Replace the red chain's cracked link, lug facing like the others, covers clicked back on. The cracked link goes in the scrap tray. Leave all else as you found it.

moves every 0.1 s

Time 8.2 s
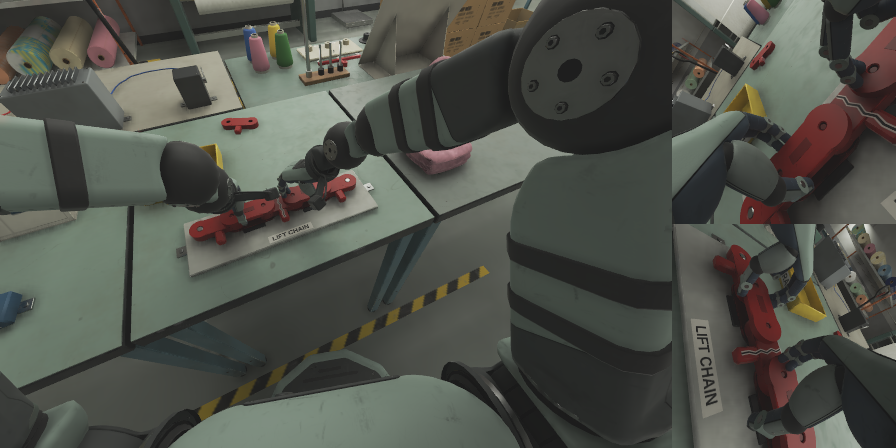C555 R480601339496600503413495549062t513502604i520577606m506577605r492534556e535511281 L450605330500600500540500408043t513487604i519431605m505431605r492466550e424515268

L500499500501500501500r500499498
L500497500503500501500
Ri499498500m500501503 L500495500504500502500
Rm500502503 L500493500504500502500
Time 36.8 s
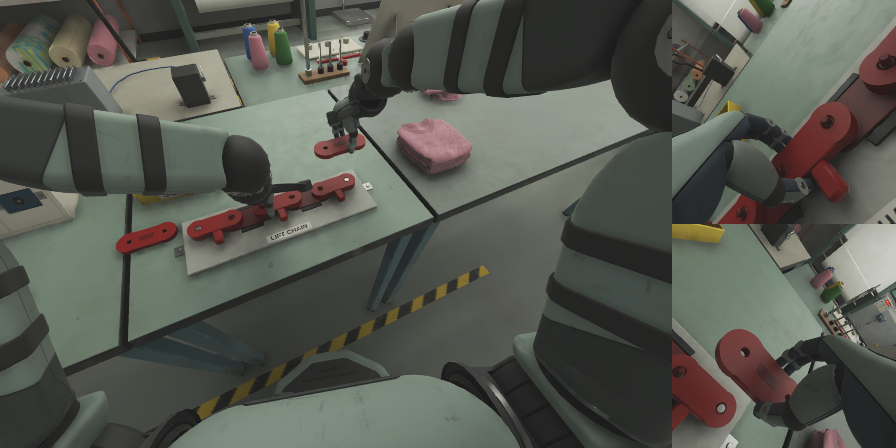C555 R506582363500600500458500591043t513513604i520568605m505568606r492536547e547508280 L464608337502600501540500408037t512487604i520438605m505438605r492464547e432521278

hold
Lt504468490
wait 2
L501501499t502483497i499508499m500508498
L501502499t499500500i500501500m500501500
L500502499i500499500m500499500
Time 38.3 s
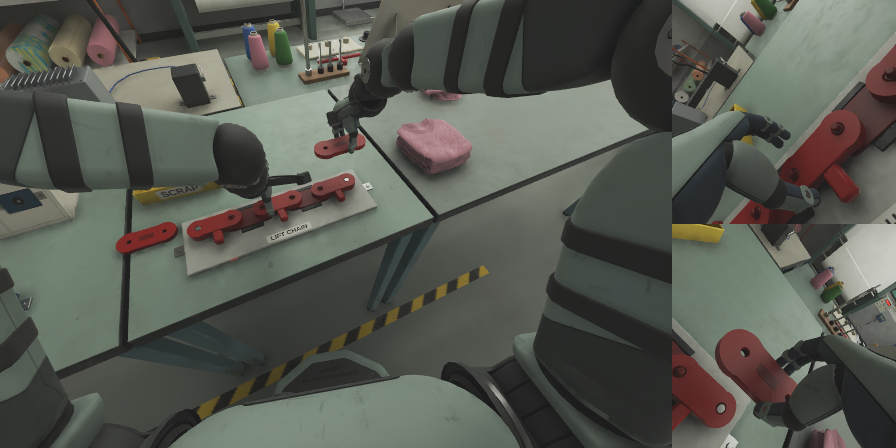C555 R506582363500600500458500591043t513513604i520568605m505568606r492536547e547508280 L464603337502600501540500408060t513498604i520425605m506425605r492465550e431519275

L470477490i500494500
L457488487t500503500r500501504e462500479
Rt504532490m499484495 L451496486499500501500e458506479
L450500485
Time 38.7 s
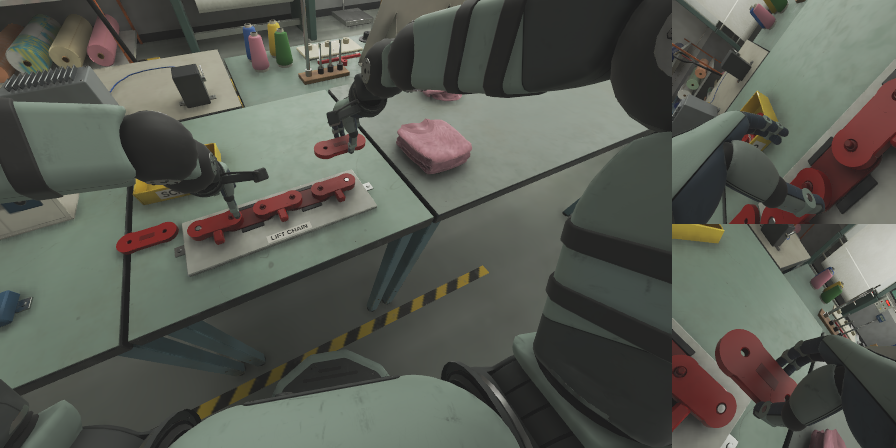C555 R506582363500600500458500591043t513513604i520568605m505568606r492536547e548509280 L448597333502600501540500408072t512503604i520419605m506418605r492467555e417518266

R498501498 L450499485
R487507492 L450499484
R473515485 L449500484500499501500
R461521479500501501500 L449500485
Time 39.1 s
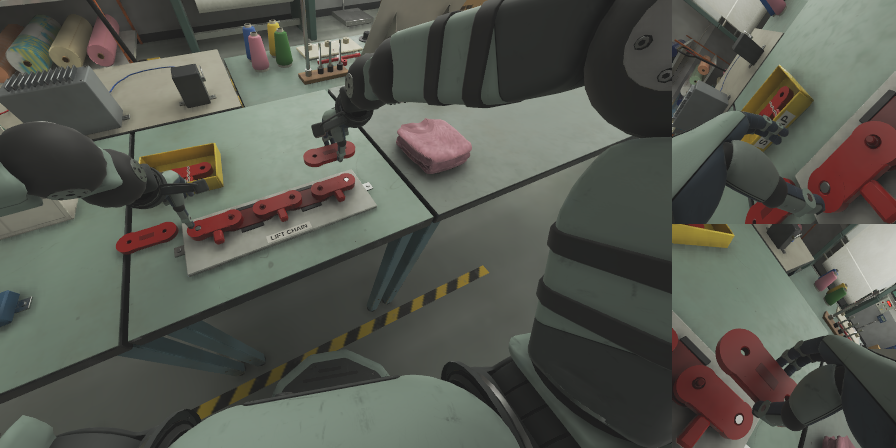C555 R498586359500600500458500591043t514512604i520568605m505568605r492536547e544509280 L424597326501600501540500409072t513503604i520419605m506418605r492467555e400523254

R458523478 L450501485e466524470
R464520481501500501500 L451504485499500501500e467529471
R473515485501500501500 L453507486e472530473
R486508492 L462507488
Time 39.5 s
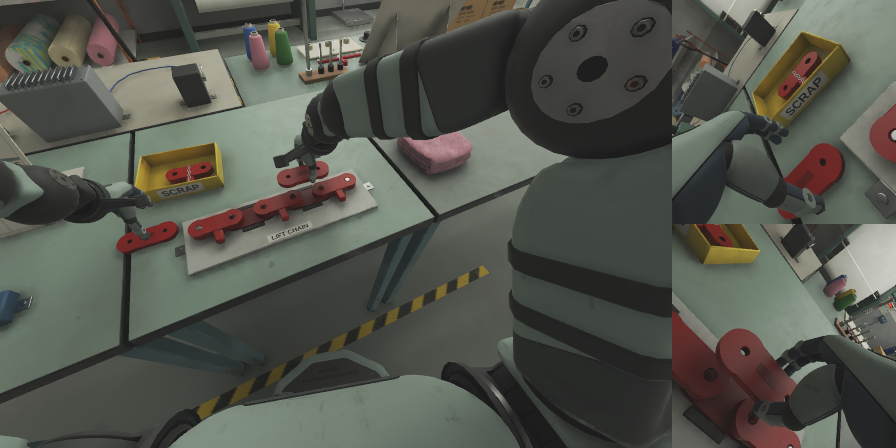C555 R484594352499600501458499591043t514512604i520568605m505568605r492536547e535511279 L404599321500600500540500409072t513503604i520419605m506418605r492467555e387534241

L472506491
R502499499 L486504495
L496501498
Rt501532490m500485496
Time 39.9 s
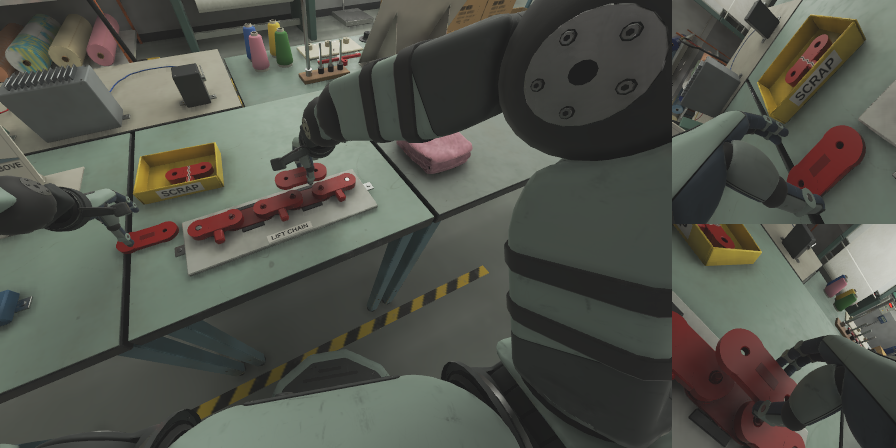C555 R484594352498600501459499591043t514512604i520568605m505568605r492536547e534511279 L398601319500600500540500409072t513503604i520419605m506418605r492467555e383540236

hold
hold
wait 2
L502499499
hold
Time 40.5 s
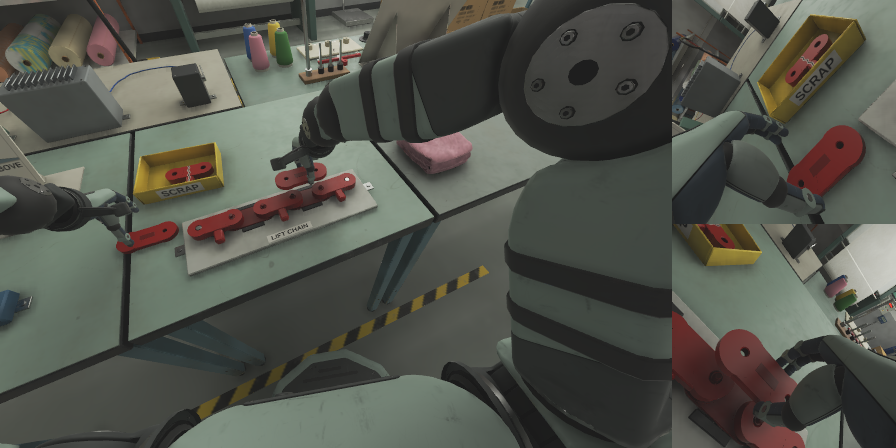C555 R484594352499600501459499591043t513512604i520568605m505568605r492536547e534511279 L398601319500600500540500409072t513503604i520419605m506418605r492467555e383539236

hold
hold
R506505491 L502512499500501500500t500496500i500503500m500503500
R510510484499501500500 L503524499t500495500i500504500m500505500
R508511487 L502528499t500495500i500504500
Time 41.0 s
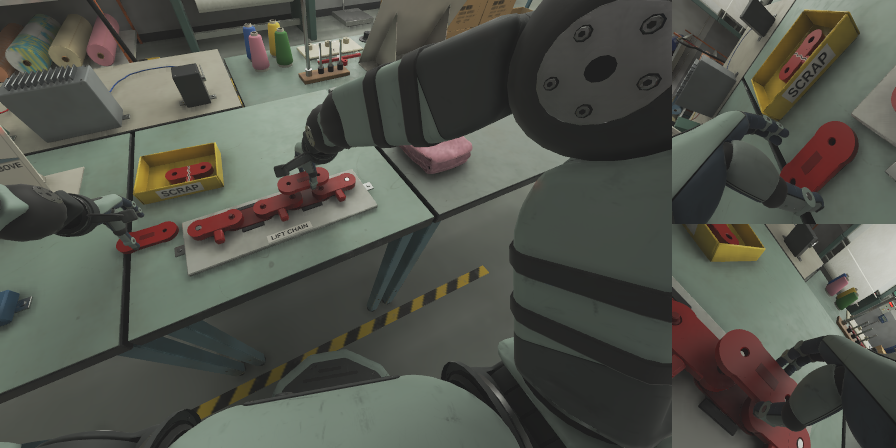C555 R486597349499600500459499591043t513512604i520568605m505568605r492536547e535510278 L399606319500600500540500408067t513500605i520421605m506421605r492467555e382541237

R504508495 L501522499501501500500t500495500i500504500m500505500
R502507499 L501513499t500495500i500504500m500505500
R501507499 Lt500495500i500504500m500505500
R501507499 Lt500495500i500504500m500505500
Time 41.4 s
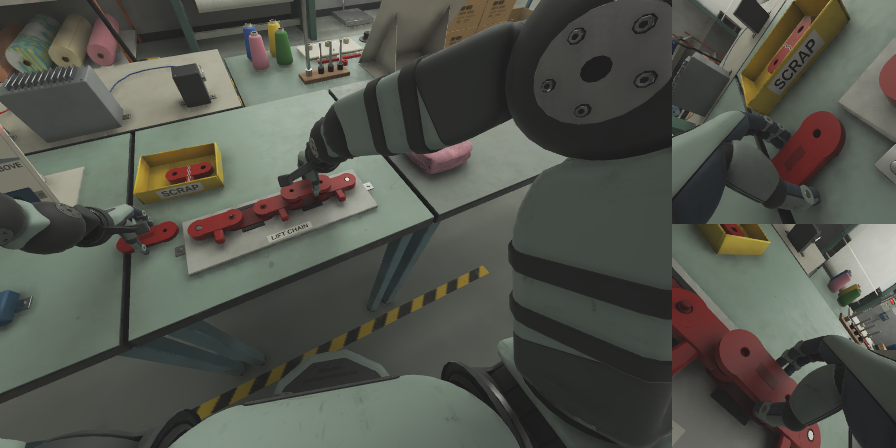C555 R487600348499600500459500591043t513512604i520568605m505568605r492536547e534511279 L399612319500600501539501408058t513496604i520426605m506426605r492467555e381544238

R501506500 Lt500495500i500505500m500505500
R501504500 Lt500495500m500505500
Lt500495500i500505500m500505500
Lt500495500i500505500m500505500
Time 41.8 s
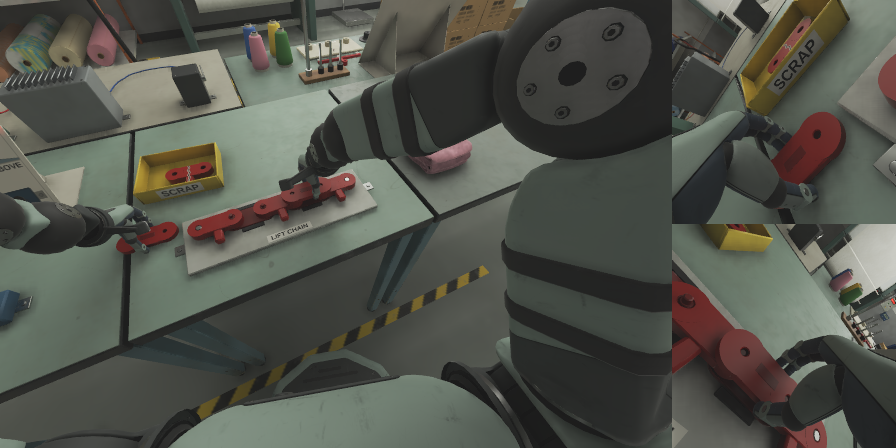C555 R486602348499600500459500591043t513513604i520568605m505568605r492536547e534512280 L399612319500600500539500408050t512494604i520431605m505431605r492467555e381544238

Lt500495500i500505500m500505500
R501499499 Lt500495500i500505500m500505500
Rt500520496i500490499m500490498 Lt500499500i500500499m500502500
R501500499t500503500i500498500m500498500 Lt501489499i499504499m500504499r500500499
R501501499t500499500i500501500m500501500 Lt502477497i499510499m499509498r500500498
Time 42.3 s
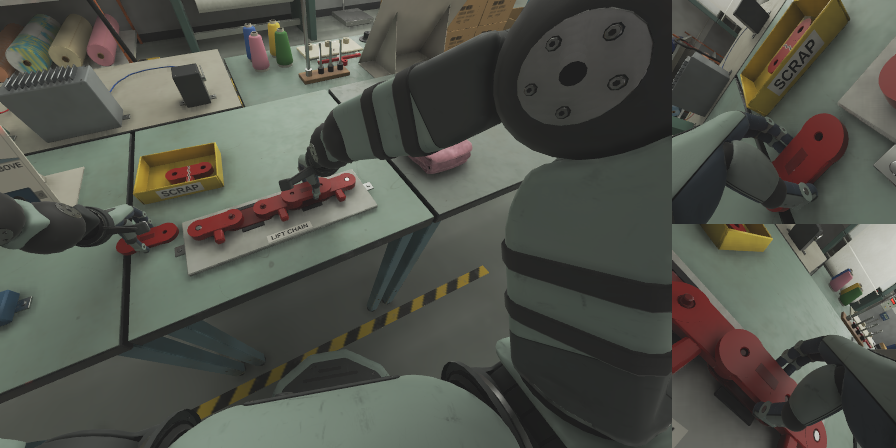C555 R486602348499600500459500591044t513512604i521569605m505568605r492536547e534512280 L399612319500600501539500408046t512493604i520434605m506434605r492467555e381544238

Lt503466492i499516497m499514495r500500497
Rt500500499i500501500m500501500 Lm499514496
Rt500499500i500501500 Lt502466492i498517497m500516496r500500498
Rt500496500i500504500m500504500 Lr500500498
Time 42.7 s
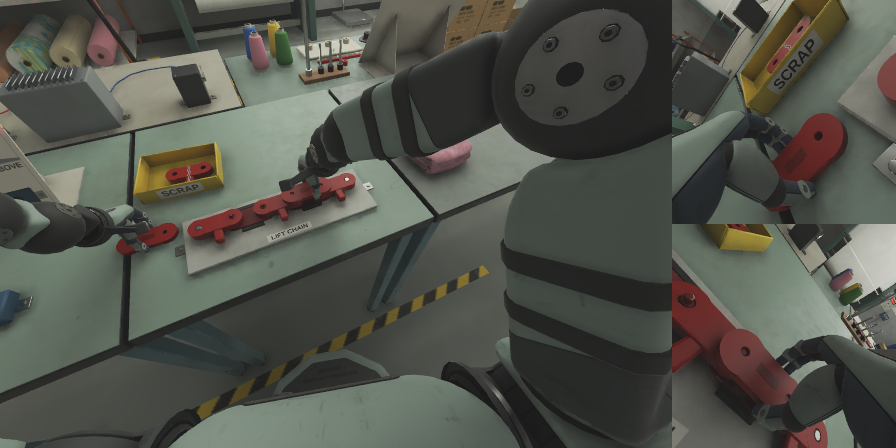C555 R486602348499600500459500591048t513510604i520571605m505571605r492536547e534512281 L399612319500600500539500408043t512491604i520435605m505435605r492467552e381544238

Rt500491500i500508500m500508500r500499503 Lr500500498
R501496497t500491500i500509500m500510500r500498505 Lr500500498
R501485492t500494500i499505500m500506500r500498506
R502481485500499499500t500498500i499500500m500501500r500499505 Li499516496r500500498
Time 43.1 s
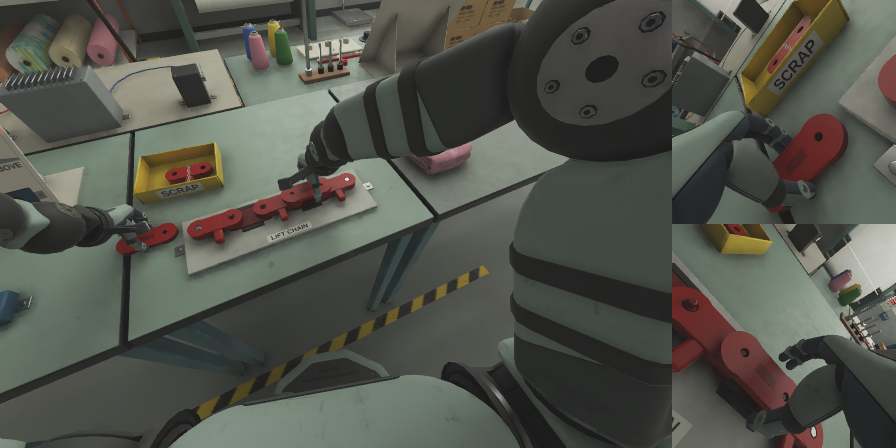C555 R487600347499600500459500591065t513502604i520579605m505579606r492534551e534510278 L399612319500600500539500408043t512491605i519436605m505436605r492467550e381544237

R502490476m500498500r500500504e508490486
R503502473500499499500i500498500m500497500e509493494 L500495499
R503510483e505499502 L501481499m499515495r500499499
R502513494 L504467501e504492500
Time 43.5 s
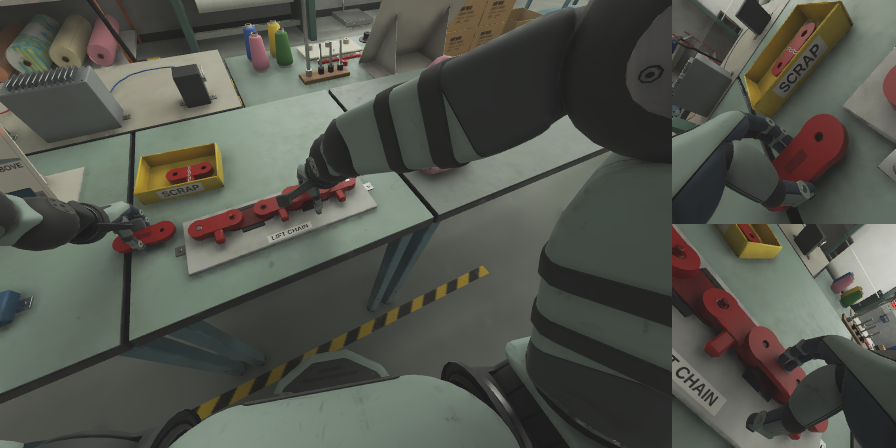C555 R487600338500600500458500591063t513501604i520577605m505576605r492534555e538508275 L399607319500600500539500408043t512491604i520436605m505435605r492466548e382543237

R501514498 L512461503e508486505
R502515497 L522467506e514478513
L536481512r500499499e521471523
R502509498m500500501 L546494517e527470532
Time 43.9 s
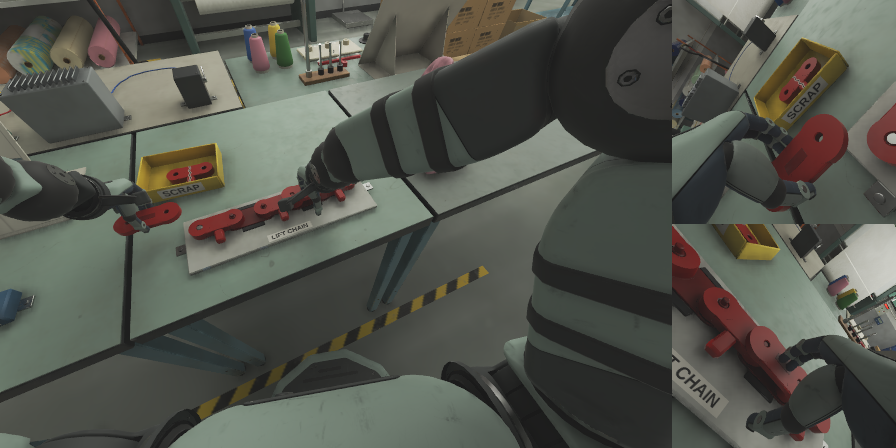C555 R487601339498600503458496591063t513501604i520578605m505577605r492534555e537508277 L410597323500600501539501408043t512491604i520436605m505436605r492465548e386535243

R502498498i501499500 L551499518e532472536
R502487498 L552499517e534476536
R501479499m500499501 L552498515e537479535
R501479498 L552498514e539482534
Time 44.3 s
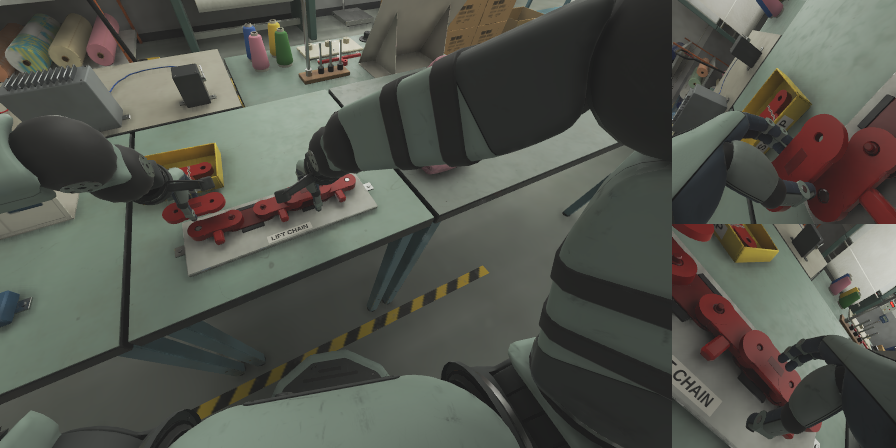C555 R487597337500600500458500591063t513501604i520577605m505577606r492534555e539506273 L428597328500600500539500408043t512491604i520436605m505436605r492465547e401524256

R501488498 L551498514e544483531
Ri499500500m500500499 L547499515
L538499512
L527499508
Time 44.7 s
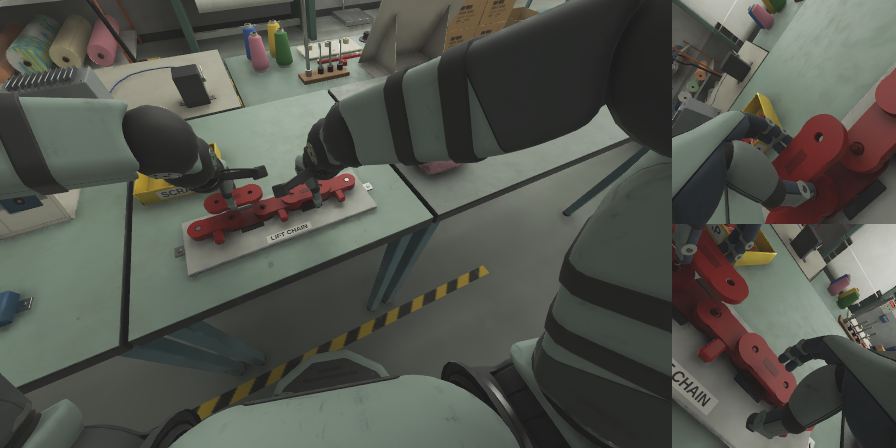C555 R487594337500600500458500591062t513501604i520577605m505577605r492534555e539506272 L448597335500600500539500408043t512491604i520436605m505436605r492465547e417519267

L513499503
hold
L500499499
hold
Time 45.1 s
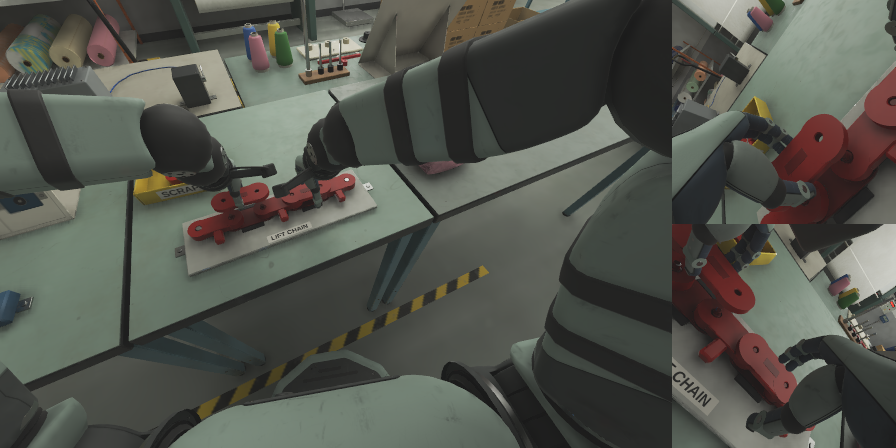C555 R487594337500600500458500591063t513501604i520577605m505577605r492534555e539506272 L450597336500600500539500408043t512491604i520436605m505436605r492465547e420518269

R505496503 L502501496500499500500
R516488511 L504505490500498500500
R527479520 L505508488
R534474525 L504509492
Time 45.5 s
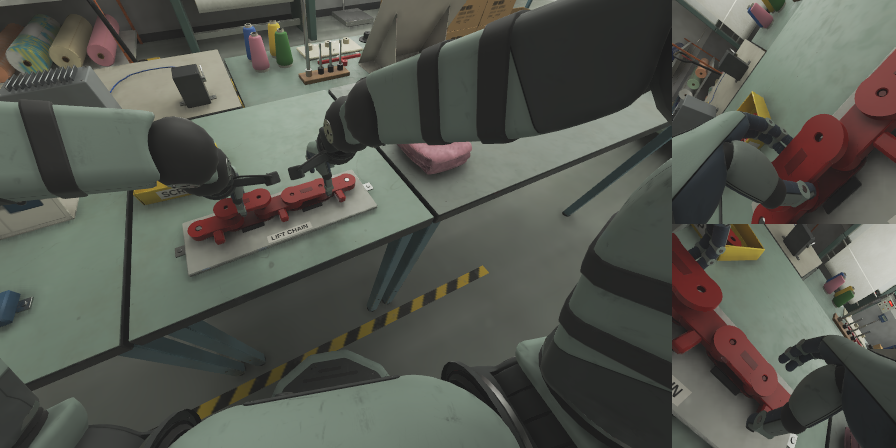C555 R493590342500600500458500591063t513501604i520577605m505577605r492534555e544505272 L451599333500600500541500409043t512491604i520436605m505436605r492465547e421518269

R534473526 L502508497
R529478522 L501507499t504466491r499499500
R521484515 L500507499
R510492506 L500507499
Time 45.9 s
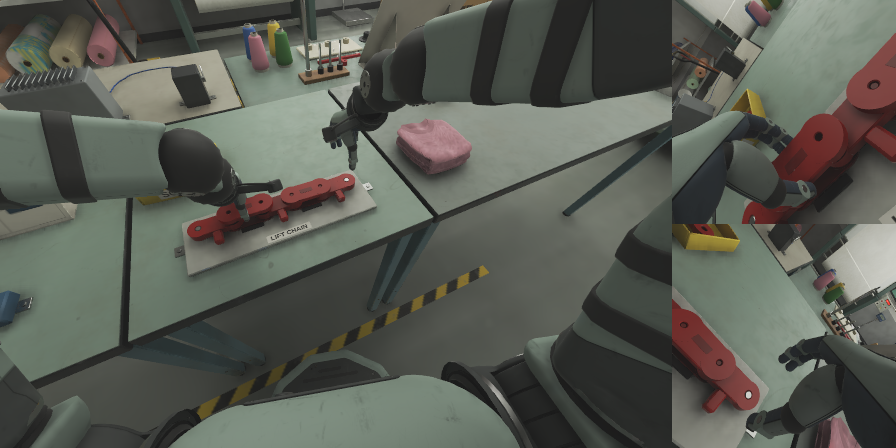C555 R505580352500600500458500591063t513501604i520577605m505577605r492534555e552505273 L452603332500600500541500409043t512491604i520435605m505436605r491464547e421519270

R503496501 L500506499
hold
hold
R500500499
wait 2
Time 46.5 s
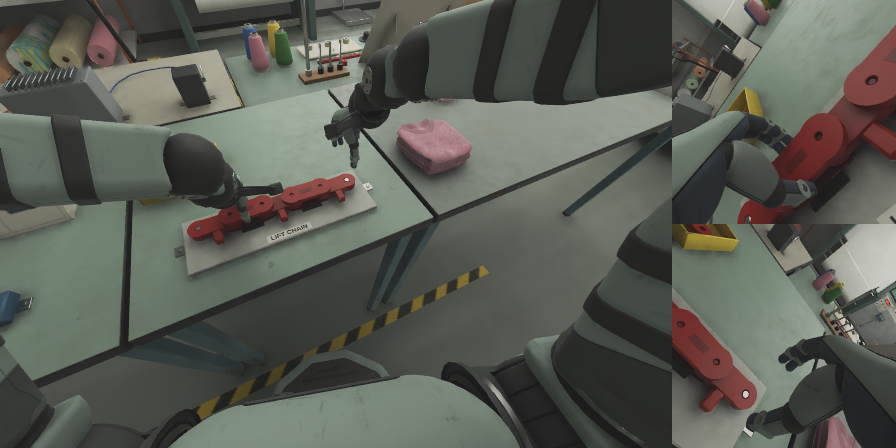C555 R505580352500600500458500591063t513501604i520577605m505577605r492534555e552505273 L452604332500600500541500409043t513491604i520435605m505435605r491464547e421520271

hold
R500500499 L500499499
L499499499
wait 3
L500501499t501479497i499510499m500509498
Lt500496500i500502500m500502500
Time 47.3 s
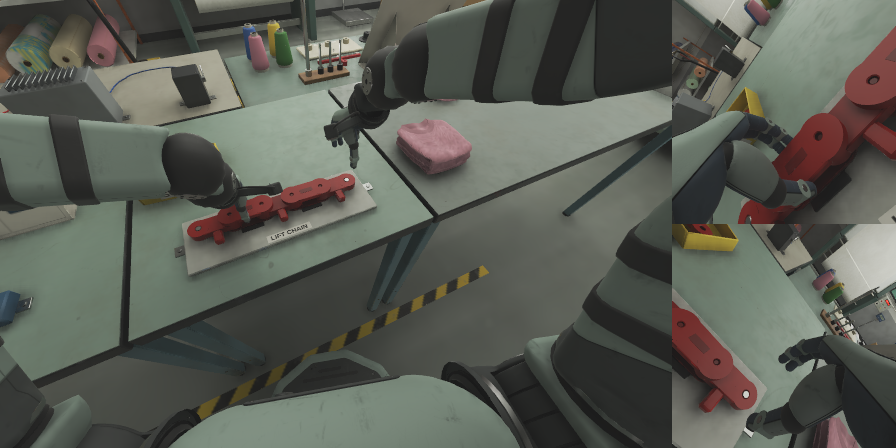C555 R505580352500600500458500591063t513501604i520577605m505577605r492534555e552505273 L451604332500600500541500409043t513491604i520435605m505435605r491464547e421520271

L500501499t500501500i500499500m500499500
hold
Lt500501500i500499500m500499500
Li500499500m500499500
Lt500503500i500496500m500496500
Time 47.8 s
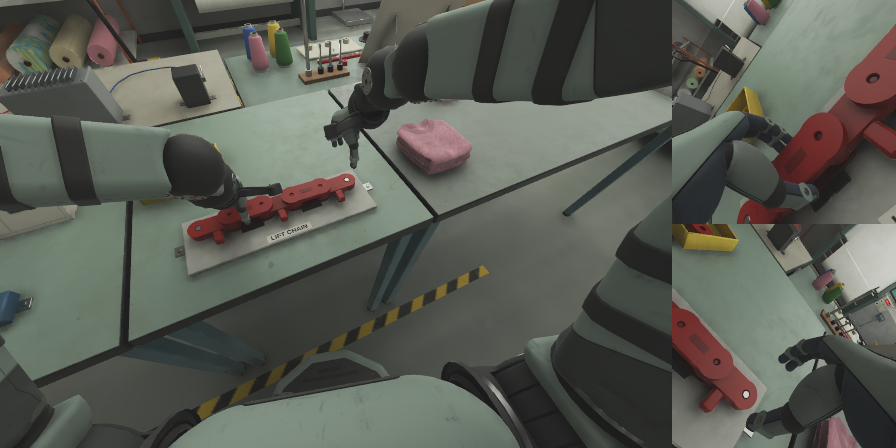C555 R505580352500600500458500591063t513501604i520577605m505577605r492534555e552505273 L451604332500600500541500409048t513494605i520433605m505433605r491464547e421520272

L501498498t500505500i500493500m500493500r500501503
L503489494t500506500i500491500m500491500r501502505
R500499498 L507481488t500503500r501502506
R500499498 L511486480r500501505
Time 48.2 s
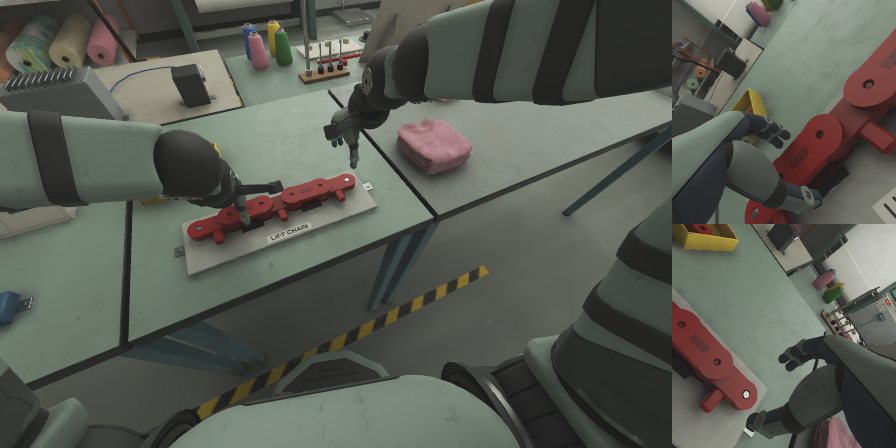C555 R505580352500600500458500591063t513501604i520577605m505577605r492534555e552505273 L453600329500600500541500409062t513499605i520424606m505424606r492466552e421518269

L514498475500501500500t500499500
L510509481r500500502
L504514492e503506509
L501515498e501508511
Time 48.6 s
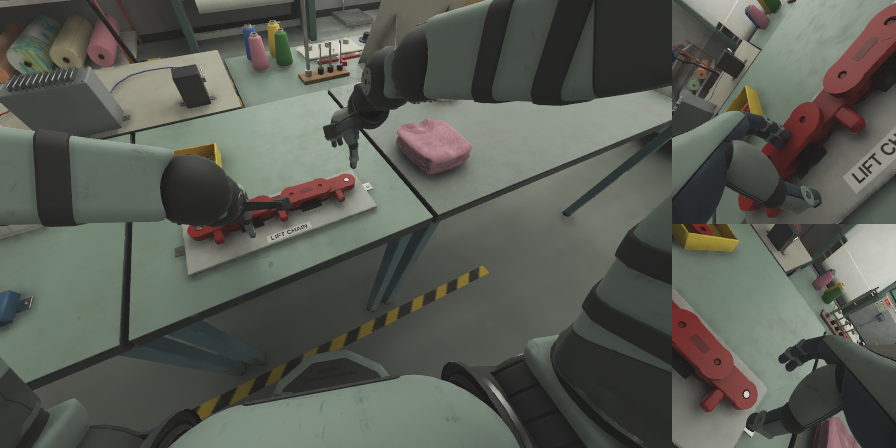C555 R505580352500600500458500591063t513501604i520577605m505577605r492534555e552505273 L456602324500600502540502408062t513498605i520424605m505424604r492466555e423516269

L501516498e501508510
L500516498m501499501
hold
Lm501500502
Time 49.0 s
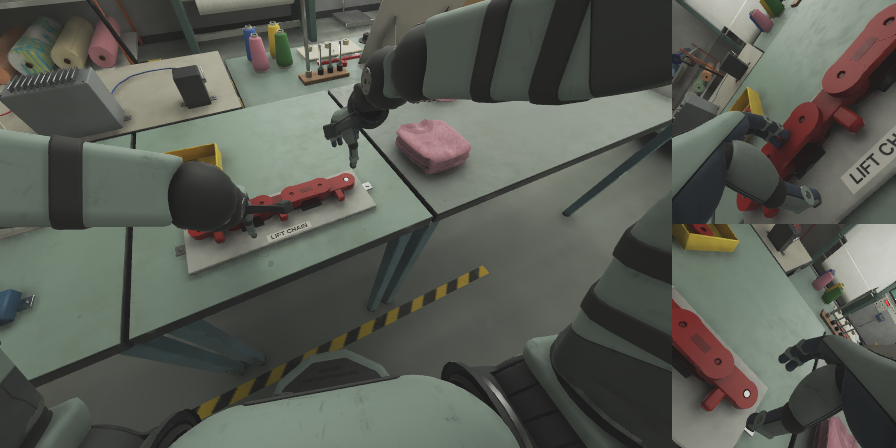C555 R505580353500600500458500591063t513501604i520577605m505577605r492534555e551505275 L456603324499600505540505408063t513498605i520423605m505423604r492466555e424517271

hold
L499511498
L499498498m502500503
L497482498
L486468497
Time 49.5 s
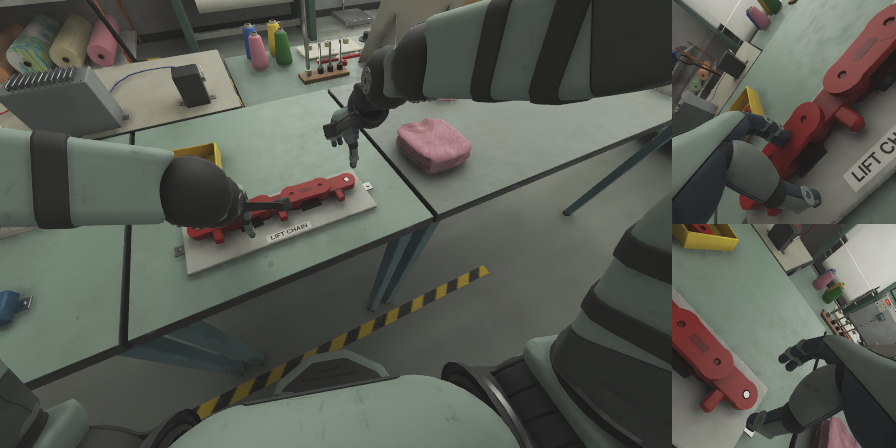C555 R505580352500600500458500591063t513501604i520577605m505577605r492534555e552505273 L456601323499600502540502408063t513498605i520423605m506423606r492466555e423515267

L473461493m499500500
L461465490m499500499
L456471490e462507468
L461478492e468510474
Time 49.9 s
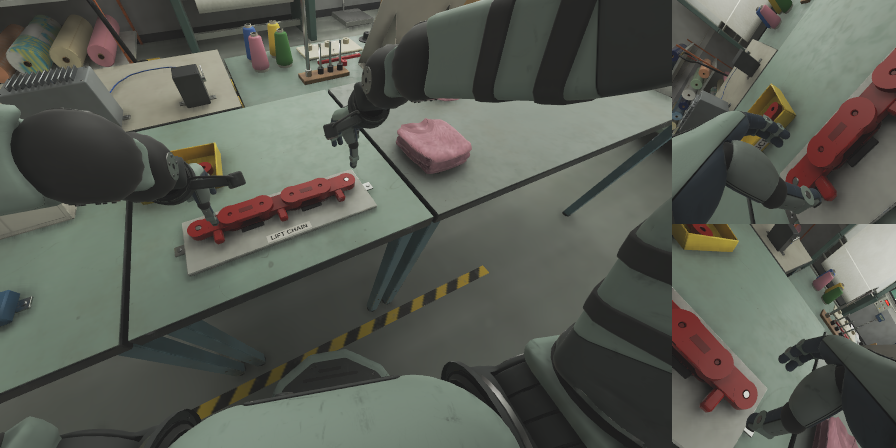C555 R505580352500600500458500591063t513501604i520577605m505577605r492534555e552505273 L442586320500600500540500408062t513498605i520423605m506423606r492466555e409515253

L470484495
L484491497
L495496498
hold
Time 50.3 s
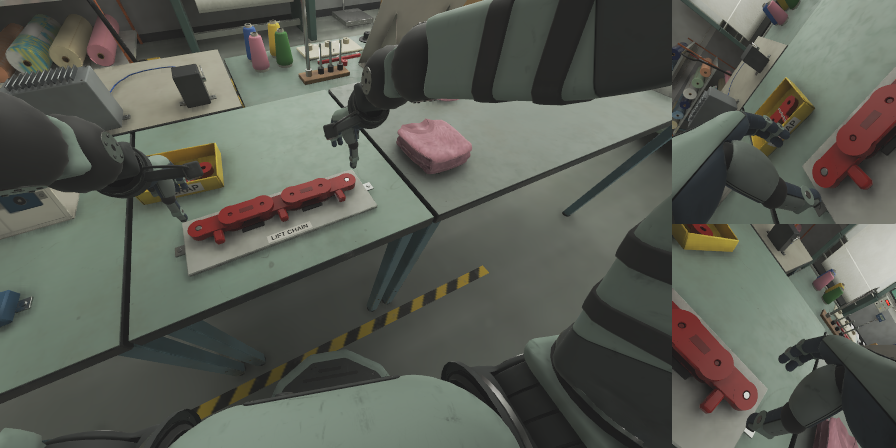C555 R505580352500600500458500591063t513501604i520577605m505577605r492534555e552505273 L434582319500600500540500408062t513498605i520423605m505423606r492466555e403517247

hold
hold
hold
hold
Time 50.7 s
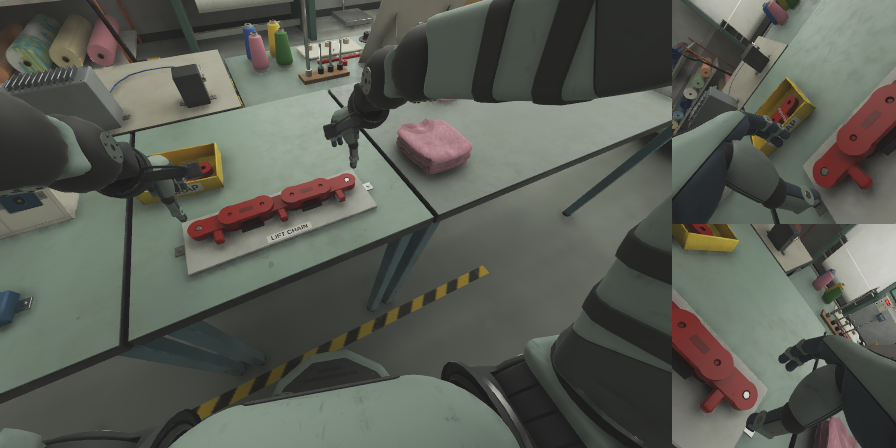C555 R505580352500600500458500591063t513501604i520577605m505577605r492534555e552505273 L434582319500600500540500408062t513498605i520423605m505423606r492466555e403517247

hold
hold
L501499499
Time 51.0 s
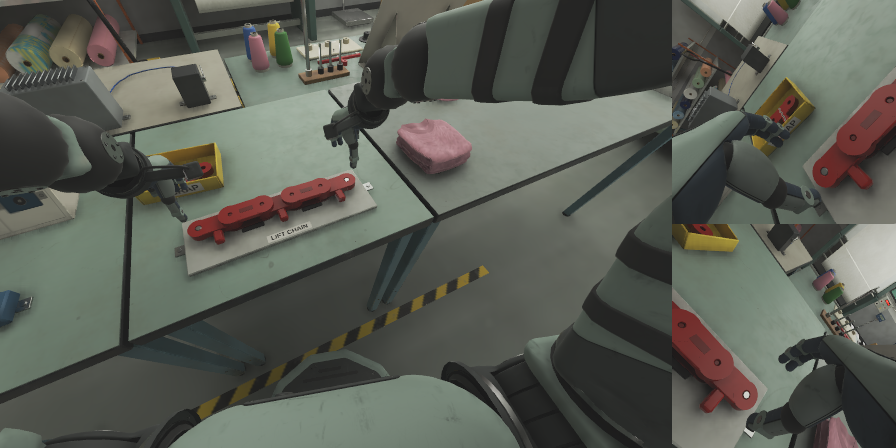C555 R505580352500600500458500591063t513501604i520577605m505577605r492534555e552505273 L434582319500600500540500408062t513498605i520423605m505423606r492466555e403517247

done
